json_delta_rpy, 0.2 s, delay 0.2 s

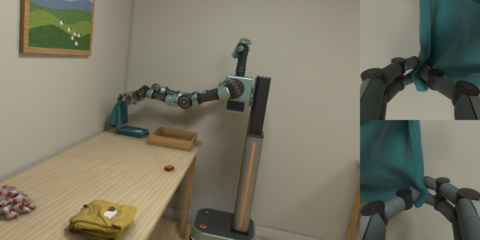R 869 -77 244, 83 31 -47, 49 -1 87, 0, tips 0 -6 142, 12 10 145, -12 7 144. L 873 54 245, 81 -35 -47, -49 1 -87, 0, tips 0 6 142, 12 -9 146, -12 -10 145. Base. Camera 1 2361 646, 18 -97 -19, -97 -20 12

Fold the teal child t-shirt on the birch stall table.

{"right": {"position": {"x": 0.7, "y": -0.4, "z": -14.0}, "rotation": {"roll": 0.2, "pitch": -0.7, "yaw": -0.3}}, "left": {"position": {"x": 0.6, "y": 0.5, "z": -14.2}, "rotation": {"roll": 0.3, "pitch": -0.8, "yaw": -0.1}}}
